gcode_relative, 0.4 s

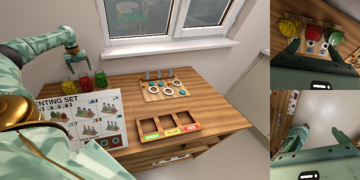R 358 -444 170, 0 0 -100, 0 -100 0, 110. L 385 663 183, 0 -1 -100, 85 -52 1, 94. Base. Head 36 45. Camera 125 48 577, 57 42 -71, 59 -81 0

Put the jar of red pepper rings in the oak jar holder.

T2 G91 G1 X1.0 Y9.6 Z-1.3 A-0.3 B-0.2 C0.6 S94.0
